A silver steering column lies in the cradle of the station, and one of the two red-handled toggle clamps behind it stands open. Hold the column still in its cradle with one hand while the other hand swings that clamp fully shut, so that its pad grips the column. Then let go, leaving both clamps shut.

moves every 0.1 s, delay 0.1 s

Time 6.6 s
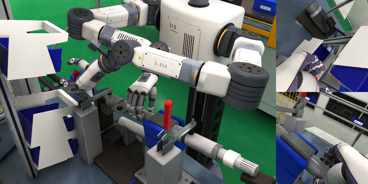C537 R506659429498588453444460427036t515521624i521573626m504570625r487567622l472567609e448613507 L447624444424515563533426559040t515481625i521426625m504426625r488425622l475421609e567605396

hold
L504500505l494511501
Rt500522494i500484497r501496499
Ll493510501
Rt500517496i500488498m500495499r501497499 Ll492510501
Rt500506499i500496499m500498499r500499500 L503498504
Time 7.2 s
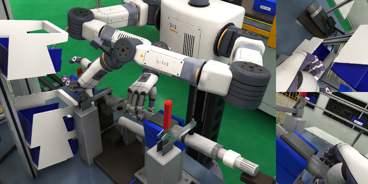C537 R506659429498588453444460427036t515521624i521573626m504570625r488567622l472567609e448613507 L447624444423516562533427559040t515481625i521426625m504426625r488425622l476422609e567604396

R502500503t500499500i500501500m500501500r499501500l500501500 L502498501l491510501
R502499503t500497500i500503500m500503500r499504500l500504500 L502497495l490510500e502497500
R502497504t500495500i500505500m500505500r500505500l500505500 L504495488l492509500e506497499
R503492506t500484500i499516499m500515500r501518500l498523499 L510492481e514499496
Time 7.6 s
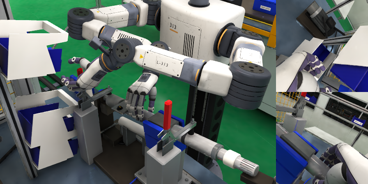C537 R506659429498588453444461427040t515519624i521576626m504572626r487568622l473568609e448613507 L447624443424516563533426559040t515481625i521426625m504426625r488426622l472425610e567604396

R502486508t500484500i500519499m500519500r501516501l499529496 L516491474e521500494
R502479510t500488500i500511500m500514500r500515500l500519497 L521488469l497502500
R500473512t500496500i500502500r500509499l501505499 L524485466l502495500
R500467515i500497500 L526482468l505492500
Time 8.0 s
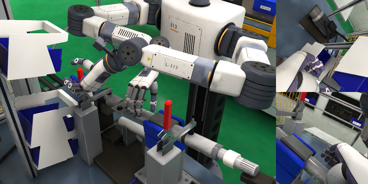C537 R507655432498588453444460427073t515503624i521594625m503590626r488586623l472595607e447611509 L452620434423516562532426559040t515481625i521426625m504426625r488426622l467432610e574604394

R499463516l500498501 L527480471
R500460517 L526476475
R499460516 L524476478l501498500e524496499
R499463514 L519477482e519495500
